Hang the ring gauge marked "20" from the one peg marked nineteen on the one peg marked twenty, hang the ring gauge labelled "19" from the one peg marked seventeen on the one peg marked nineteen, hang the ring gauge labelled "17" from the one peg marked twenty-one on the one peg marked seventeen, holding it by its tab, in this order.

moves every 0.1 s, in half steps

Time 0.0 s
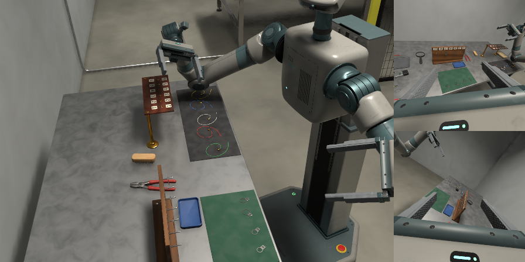C537 R478674565518521404411462475128e490733665 L574676436414538534521466592128e663725439

R502498502 L502498504500500500493
L490506508498498500500
L472516513496498498488
L446534523494494494500
L423546532492492492486
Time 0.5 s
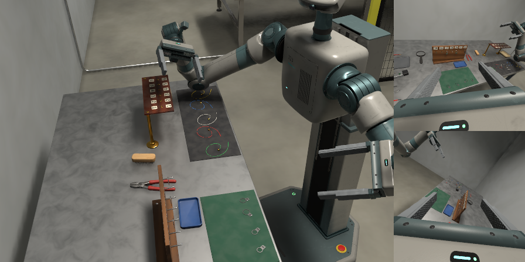C537 R478674565518522404411462475128e490733665 L568680438414541532519467593096e663725439

L407556538490490492500
L399562542488490492487
L397564542486490492500
L395566544486490492487
L395564544486490492500
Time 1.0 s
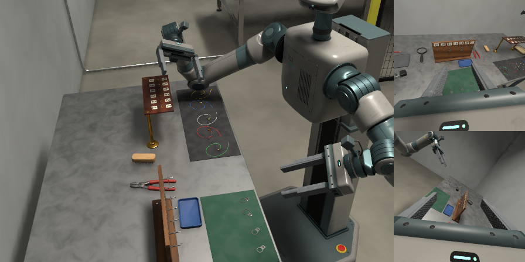C537 R478674565518522404411462475128e490733665 L546694446416549522510475596069e661723437

L395564544488490492486
L401562540488490492500
L407558538488490492500
L415552534490492494487e475380447
L433540529492492496500
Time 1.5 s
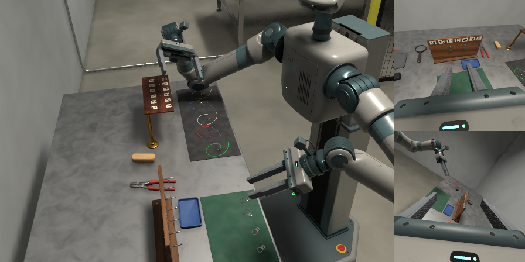C537 R478674565518522404411462475128e490733665 L525707454418556512502482598042e656707428

R502498504 L450532523494494496500
L462526517494494498500
L462524515494496498500e444518487
L460524517496496498487e422572498
L444534523494494496500e386608508
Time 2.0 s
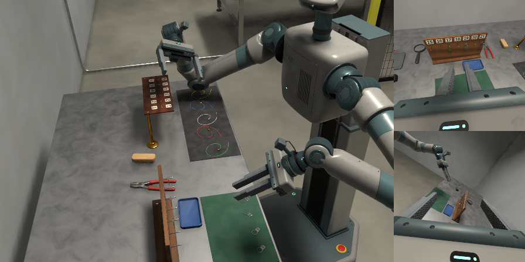C537 R478674565518522404411462475128e490733665 L516713457419559507498486599029e647700423

L425544528492492494500
L407554536488492492500
L399558542488490490500
L397562544486490490500
L397562544486490490500
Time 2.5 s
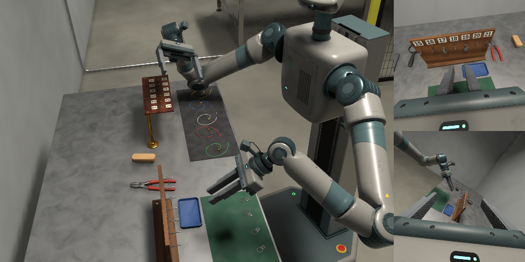C537 R478674565518522404411462475128e490733665 L496726464423564497491494599029e615722428

L399562542488490492500
L405558540490490494500
L419550534
L437538527496496498500
L462524515
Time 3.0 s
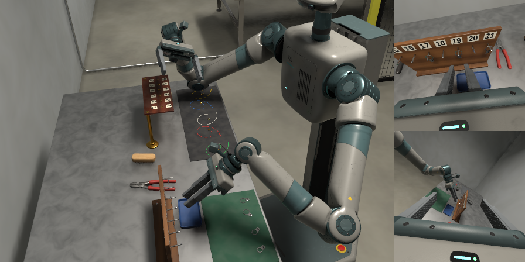C537 R478674565518521404411462475128e490733665 L478737472426567490486500599029e591732439

L482512508
hold
hold
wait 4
L504496500
hold
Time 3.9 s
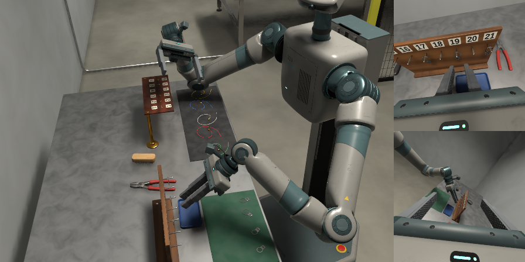C537 R478674565518521404411462475128e490733665 L476738472426567490486500599029e589734441

hold
hold
L490504498
L476508496
L464512495
L462512495
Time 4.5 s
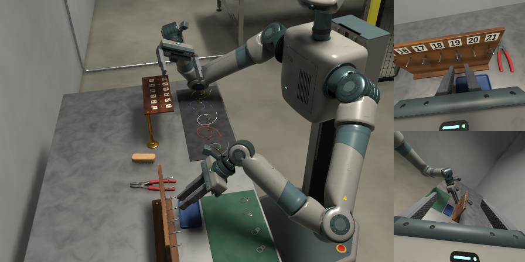C537 R478674565518521404411462475128e490733665 L473739472426567490486500599029e588734442

L466510495
L472506495
hold
hold
L500498500
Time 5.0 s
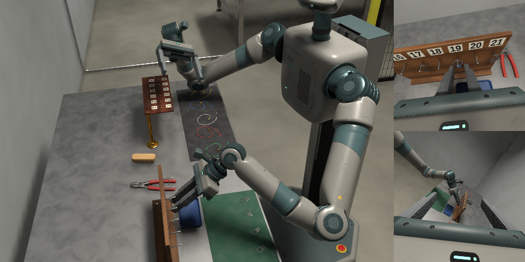C537 R478674565518521404411462475128e490733665 L467741471426567490486500599029e584734443

L502498502500500500479
hold
hold
L502498500
L502496500
L504492500500500500496
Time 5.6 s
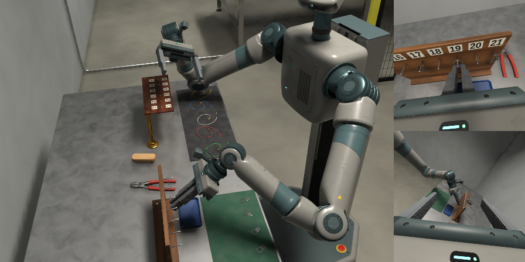C537 R478674565518521404411462475128e490733665 L467741471427567490486500599011e584734443

L510486500
L522484502
L534486507
L544490513
L542492523
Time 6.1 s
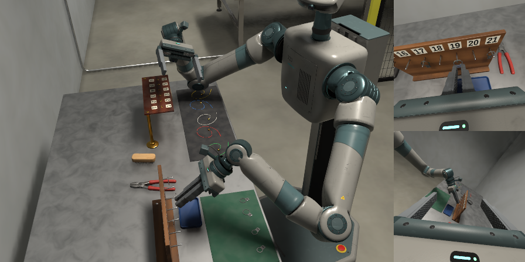C537 R478674565518521404411462475128e490733665 L473738472426567489486500599011e586734442

L527494545
L509496560
L493498562
L485498548
L487498526
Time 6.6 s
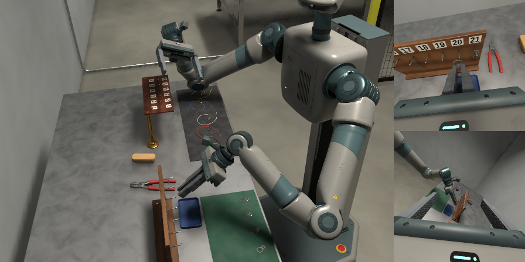C537 R478674565518521404411462475128e490733665 L473738482427567489486500599011e582736446

hold
hold
hold
hold
L494500498
L486502498
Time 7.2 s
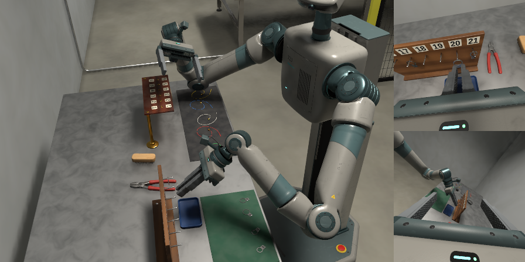C537 R478674565518521404411462475128e490733665 L472738483427567490486500599011e580736447

L476504496
L474504495
L474504495
L478506498
L484508500
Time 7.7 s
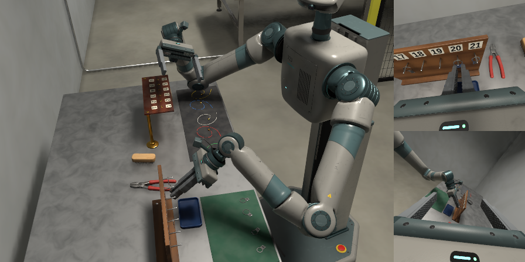C537 R478674565518521404411462475128e490733665 L467740482427567490486500599011e578736448

L492508500
L498506500
L502502500500500500517
L502500500
hold
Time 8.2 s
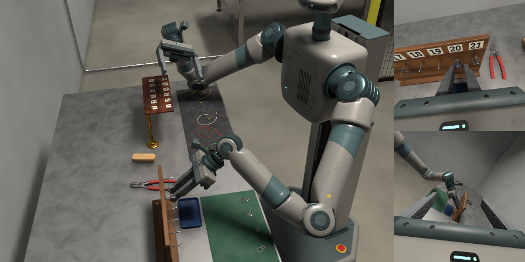C537 R478674565518521404411462475128e490733665 L466741482427567489486500599028e577737449

hold
L504498500
L514496502
L528492503
L544490505
L552488501
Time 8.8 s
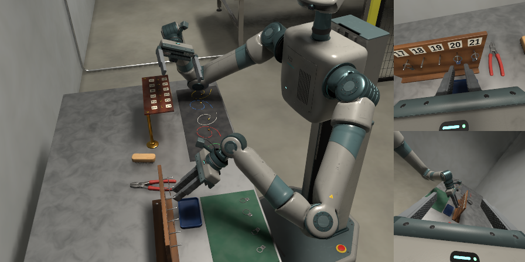C537 R478674565518521404411462475128e490733665 L470740483427567490486500599028e579737448

L550488479
L545488451
L534490423
L526492409
L518492398e563464451
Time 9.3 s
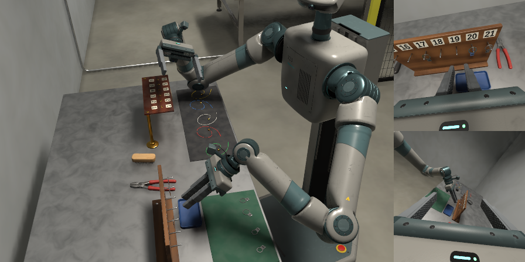C537 R478674565518521404411462475128e490733665 L478738470427567490486500599028e590734441

L516492398e561462455
L514492402
L514492412
L507494432
L501498452
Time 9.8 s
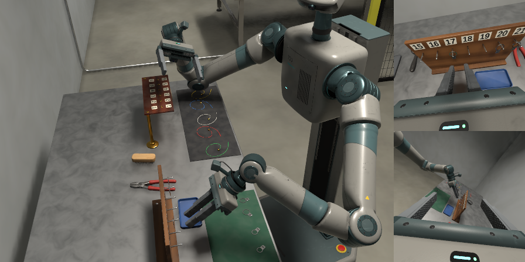C537 R478674565518521404411462475128e490733665 L480737451427567490486500599028e602727433

L497500474
hold
hold
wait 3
L502498504
L502498504498500500500
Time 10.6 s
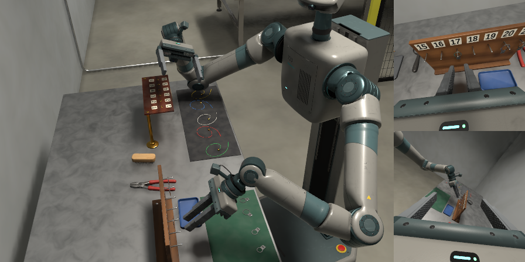C537 R478674565518521404411462475128e490733665 L480737449427567490486500599028e603726432

hold
hold
hold
L488504500
L474508497
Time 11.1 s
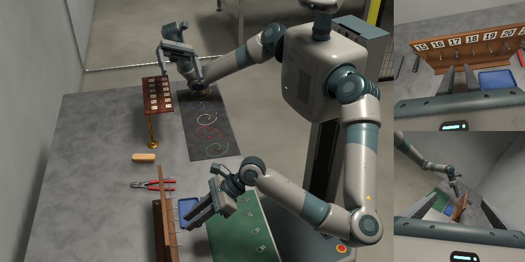C537 R478674565518521404411462475128e490733665 L479738449427567489486501599028e603727432

L462512495502500500500
L460512493
L466508495
L474506497
L484502498
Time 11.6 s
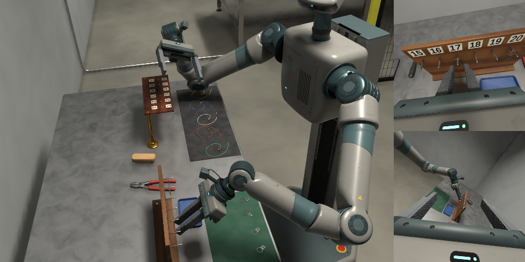C537 R478674565518521404411462475128e490733665 L472740448427568490486500599028e596728435

hold
hold
hold
L502496502500500502480
hold
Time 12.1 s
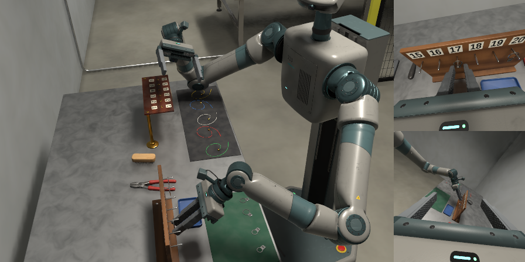C537 R478674565518521404411462475128e490733665 L470740448427567490486500599011e596728435

hold
L502498500
L504498500500500500496
L508492500
L514486502
L526484505
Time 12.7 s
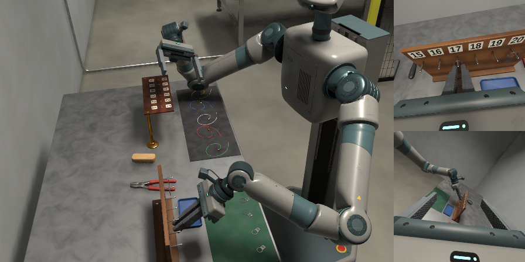C537 R478674565518521404411462475128e490733665 L471740448426567490486500599011e596728435

L536486509
L542490519
L537492535
L521494560
L504496582
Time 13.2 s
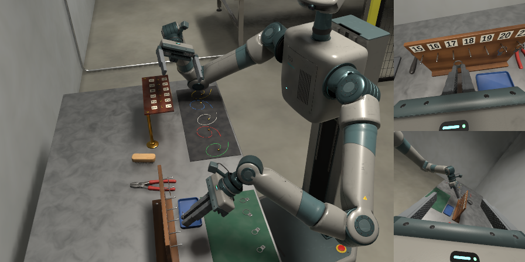C537 R478674565518521404411462475128e490733665 L478738453426567489486500599011e600728434

L492500596
L488498594
L484498576
L483498554
hold
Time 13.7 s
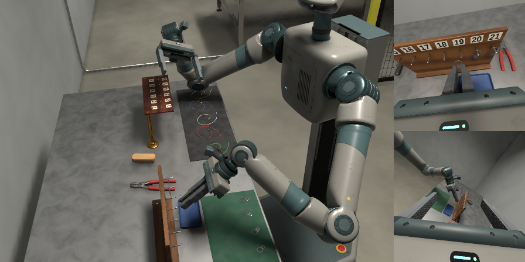C537 R478674565518521404411462475128e490733665 L475738470427567489486500599011e590733440

L494498512
hold
hold
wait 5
L494500498
L486502496
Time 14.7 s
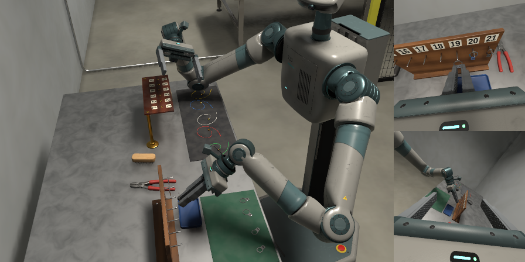C537 R478674565518521404411462475128e490733665 L474738472426567490486500599011e588734441

L478502496
L474502497
L474504497
L476506498
L484508498
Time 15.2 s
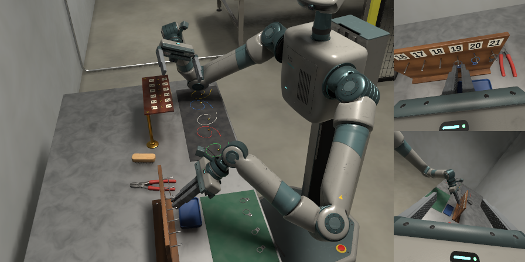C537 R478674565518521404411462475128e490733665 L468739471427567490486500599011e584734443

L492510500
L498506500
L500504500500500500517
hold
hold
hold
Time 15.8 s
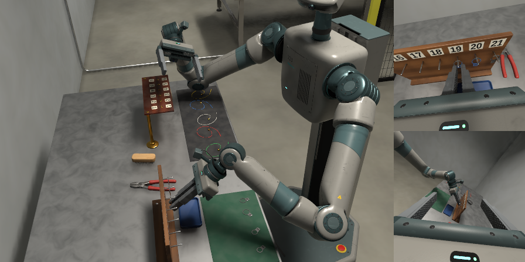C537 R478674565518521404411462475128e490733665 L467740470426567490486500599011e584734443

hold
hold
L502498500
hold
L504496502
